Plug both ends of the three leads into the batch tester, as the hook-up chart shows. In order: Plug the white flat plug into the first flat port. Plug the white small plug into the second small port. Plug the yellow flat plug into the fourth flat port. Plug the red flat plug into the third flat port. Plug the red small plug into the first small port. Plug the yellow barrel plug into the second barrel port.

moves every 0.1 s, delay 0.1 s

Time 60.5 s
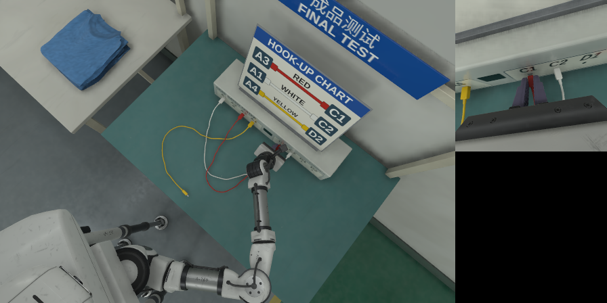C577 R554773312546572553575500434011e519709195

R506500506
hold
R504499504
R503499503
R502499501
R500499500
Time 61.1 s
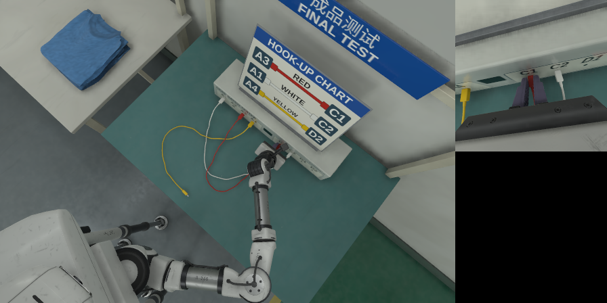C577 R554773313546572553575500434011e519709196

R499499499
hold
R499499499
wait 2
R499499499500500500516
hold
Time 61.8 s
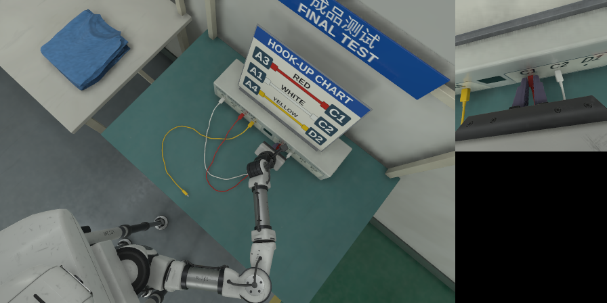C577 R554773313547571553575500434011e519709195

hold
hold
hold
hold
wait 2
R496494496
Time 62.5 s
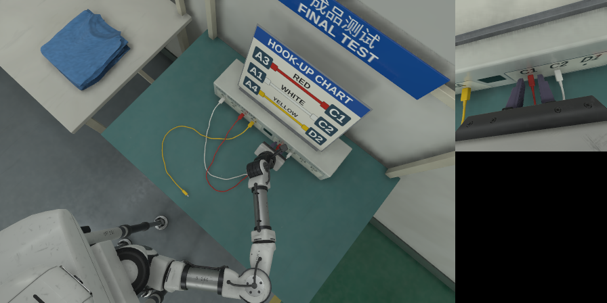C577 R554773313547571553575500434027e519709195

R491488491500501500500
R479480485500503500500e494481486
R467477480500505501500
R457482478500512501500
R452490478499520501500
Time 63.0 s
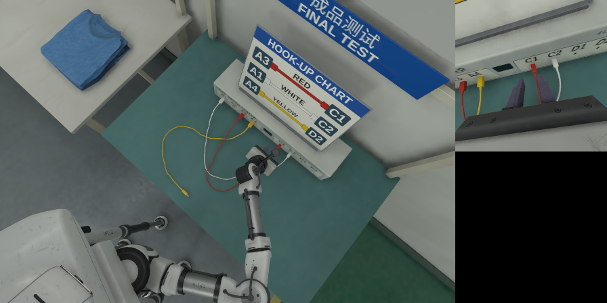C577 R543765306549571550571501430027e516703189

R449497480499525501500
R449499480499527501500e502490534
R450500479499527501500e501490542
R451500480499528501500
R451500481499528501500
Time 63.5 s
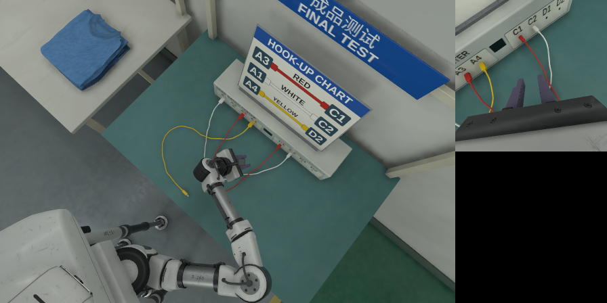C577 R517764295564573524533501406027e516697200

R452501481499528501500e497502553
R452501481499528501500e490490554
R451501481499528501500e484480553
R450500481499528501500e481482550
R449500481500528501500e483492545
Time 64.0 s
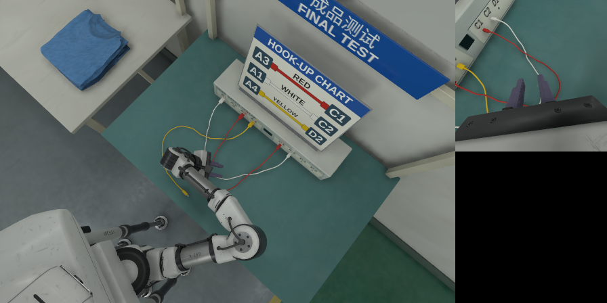C577 R491764285566575490484501401027e513694226

R446501480500528502500e479489542
R444502480500527502500e479491539
R443505479501526501500e482500536
R447511478501524501500e486509532
R461522480500517502500e492515524
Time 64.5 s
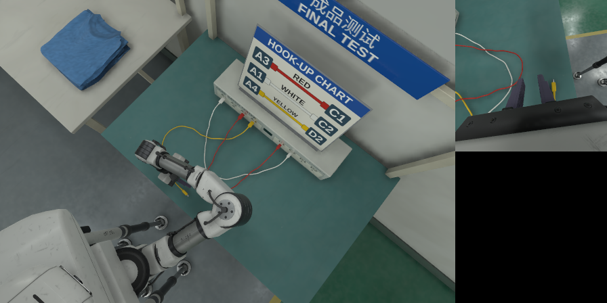C577 R462766274552576462440501420027e503689248

R477529483500509502500
R491527488
R499518493
R501509497
hold
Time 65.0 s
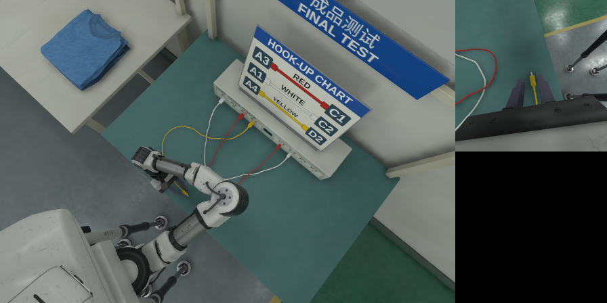C577 R454777268546577456431500427027e501697256

hold
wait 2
R500502499
R501505498500501500500
R502509498
R502512498500501501500
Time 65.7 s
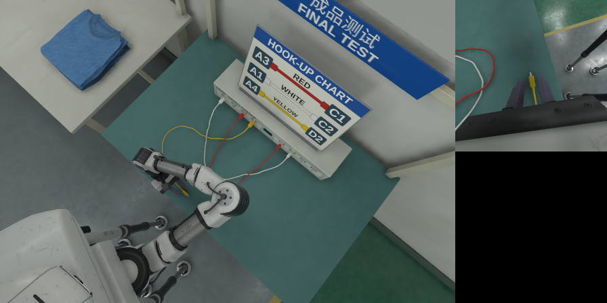C577 R455779267546577456431500428027e502699255

R501511499
R501509500
R500506500
R500504500
hold
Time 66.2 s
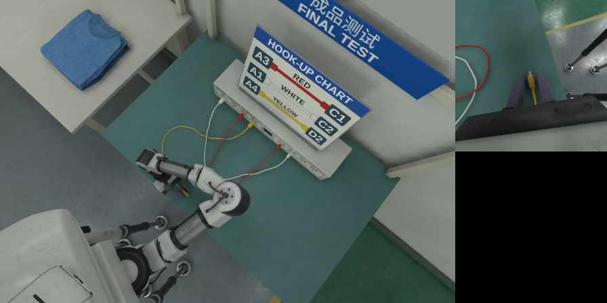C577 R455784267545578456430499428027e503702256

hold
R500501500500500500473
hold
hold
hold
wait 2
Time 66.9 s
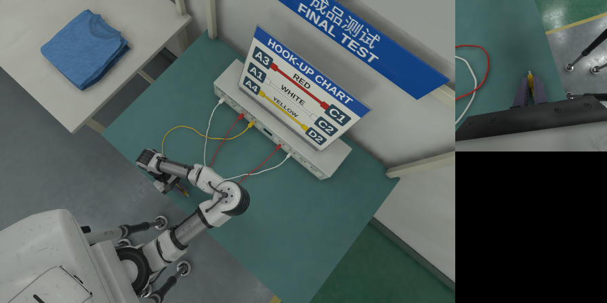C577 R455784267545578456430500428010e503702256

hold
hold
R504494500
R510485500e504486487
R521473501500497500500e507475475
R531466503500493500500
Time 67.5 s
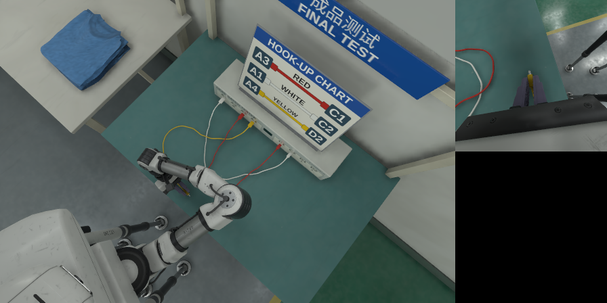C577 R460778267546578457432500427010e504696250

R543468503500487500500
R552476503500481500500
R558487503500477499500e512484446
R559496503500475499500e510488444
R559500504500473500500e509495441
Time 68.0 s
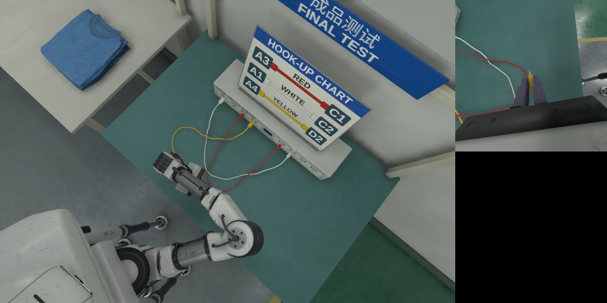C577 R484767268556578472456500410010e510688229

R558501504500472500500e512510434
R557501504500472500500e508516431
R555502504500472500500e504523429
R554502505501472500500e500531429
R553502505501472500500e495532432
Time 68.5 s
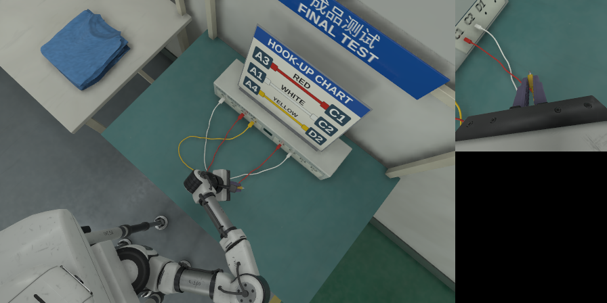C577 R514767270562578502504499400010e514692195

R554502505501471500500
R555502505501471500500
R556502504501472500500
R556503504501473501500
R556503504501475501500
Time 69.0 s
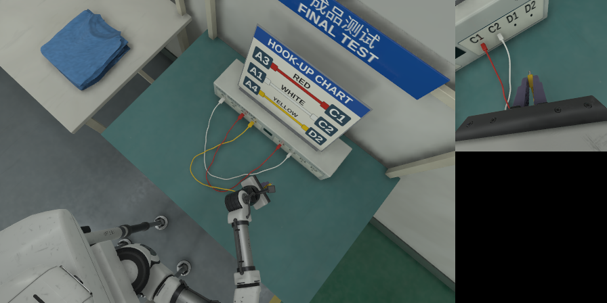C577 R543768272554578532552499415010e508702166

R557502504501478500500
R557504505501484500500
R555507508501490500500e512508519
R546512516e516509528
R534515523500499500500e516512530
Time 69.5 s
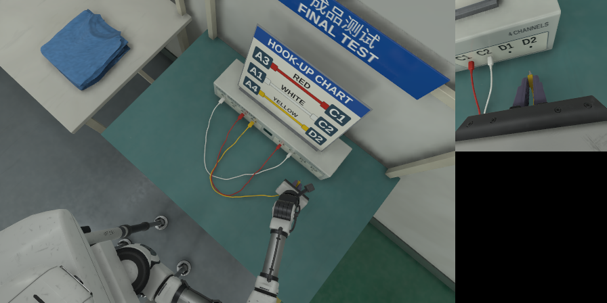C577 R573769274542578547575500434010e509706166

R521513521e513512526
R513508515500500500500e508507518
R506503509
hold
hold
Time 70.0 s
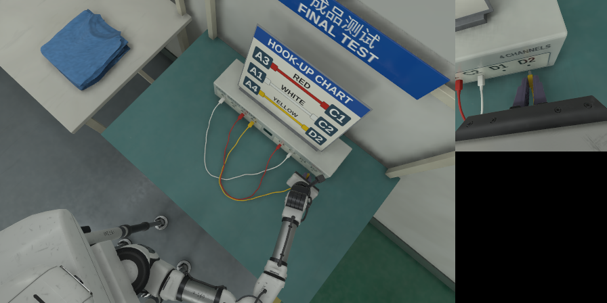C577 R582774282542578547575500434010e514710177

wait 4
R501500501
R503499502501500500500
R504499504
R504499504501500499500
R503499503
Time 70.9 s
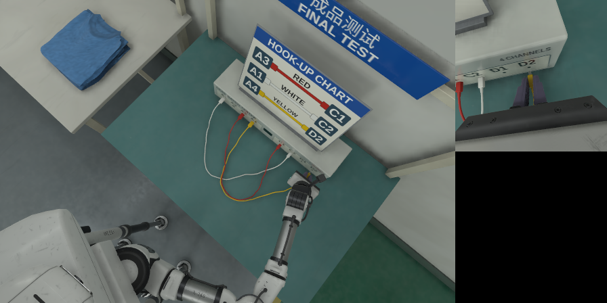C577 R583774283542577548575500434010e515711177

R503500502
R503500503
R503500504
R503500504
R504500505
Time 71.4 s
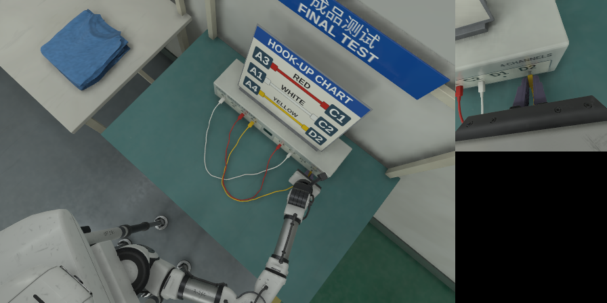C577 R584773284542577548575500434010e515712179

R505500506
R505500507
R506500508
hold
R504500505
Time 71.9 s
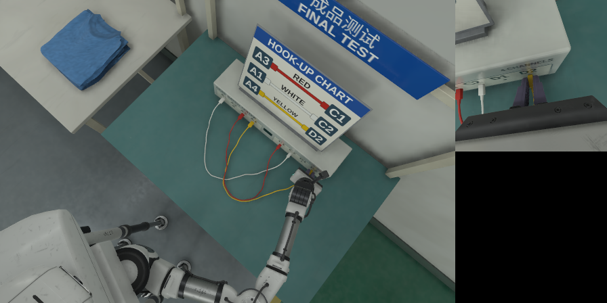C577 R585773285542578547575500434010e516712181

R503500504
R502500503
R501500502
R499500500
hold
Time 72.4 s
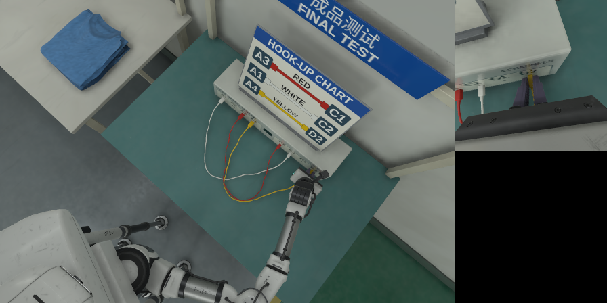C577 R585773285542577548575500434010e516712181

R499500500
hold
hold
hold
R499500500500499501516
hold
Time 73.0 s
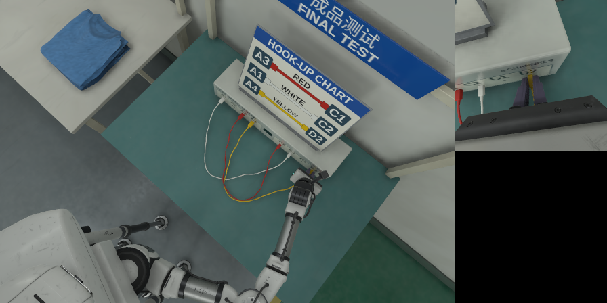C577 R585773285542577548575500434010e516713180

R499500500500500500500
hold
hold
hold
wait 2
R498494497
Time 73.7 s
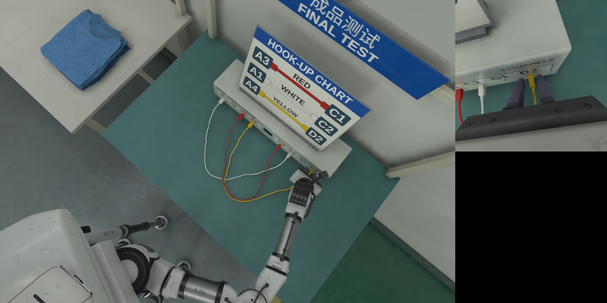C577 R585773285542577548575500434026e516713180

R495487494
R490477488501500499500e492483484
R486470483502500498500e488479477
R483464479503500498500e484478472
R481464478503500499500
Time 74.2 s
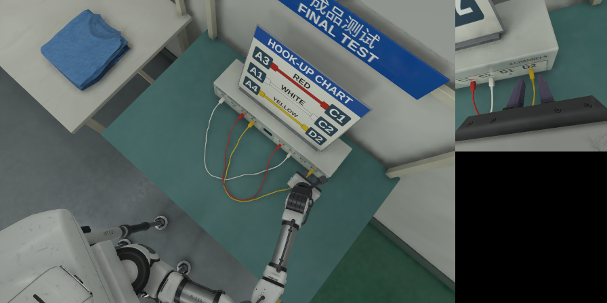C577 R580763280544575550575500434026e513707174

R480464477502500499500
R480465477502500498500
R482469479502500498500e479483475
R485474482e481486479
R489481487501500500500e487492486
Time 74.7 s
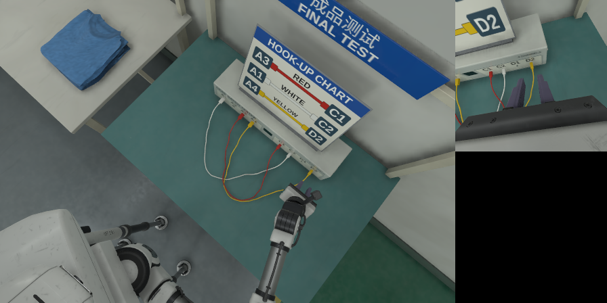C577 R570745268546571553575500434026e502697159

R493489492e492496491
R497495496e496497496
R499499499
hold
hold
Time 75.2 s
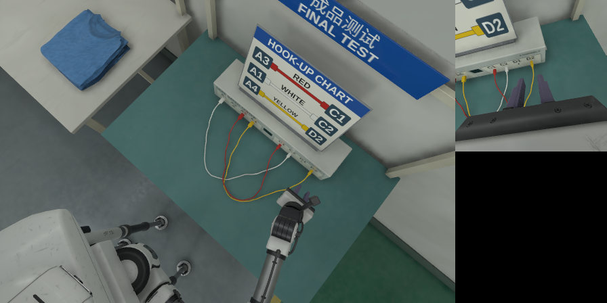C577 R567740265546571553575500434026e498694154

hold
hold
hold
hold
hold
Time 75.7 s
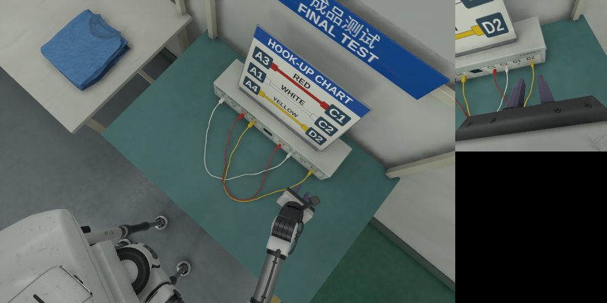C577 R567740265546571553575500434026e498694154

done
